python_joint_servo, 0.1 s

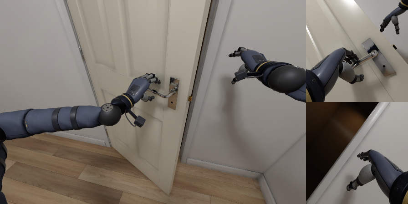R joints 103 50 -94 97 -156 36 -105, 723 -194 1089, 73 15 -67, 65 14 74, 96, tips 15 -12 123, 21 106 124, 4 107 125, -12 107 122, -28 104 102. L joints 81 59 -88 124 -20 -42 101, 597 120 1013, 79 -35 -50, -46 21 -87, 53, tips 15 -13 124, 20 -81 126, 4 -80 125, -13 -81 122, -28 -83 109. Torso joints 563. Camera 135 20 1290, 79 18 -59, 23 -97 0
right.servo_j([1.800, 0.875, -1.646, 1.696, -2.723, 0.635, -1.829])
right.gripper.move(0.096)
right.move_thumb(0.015, -0.012, 0.123)
right.move_index(0.021, 0.106, 0.124)
right.move_middle(0.004, 0.107, 0.125)
right.move_ring(-0.012, 0.107, 0.122)
right.move_little(-0.028, 0.104, 0.102)
left.servo_j([1.420, 1.029, -1.544, 2.170, -0.347, -0.737, 1.766])
left.gripper.move(0.053)
left.move_thumb(0.015, -0.013, 0.124)
left.move_index(0.020, -0.081, 0.126)
left.move_middle(0.004, -0.080, 0.125)
left.move_ring(-0.013, -0.081, 0.122)
left.move_little(-0.028, -0.083, 0.109)
torso.move(0.563)

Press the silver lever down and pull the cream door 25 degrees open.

right.move_thumb(0.015, -0.012, 0.122)
right.move_ring(-0.012, 0.107, 0.121)
right.move_little(-0.028, 0.105, 0.102)
left.servo_j([1.421, 1.031, -1.544, 2.174, -0.343, -0.740, 1.763])
left.gripper.move(0.056)
left.move_thumb(0.015, -0.009, 0.124)
left.move_index(0.021, -0.085, 0.125)
left.move_middle(0.004, -0.085, 0.125)
left.move_ring(-0.013, -0.085, 0.122)
left.move_little(-0.027, -0.086, 0.109)
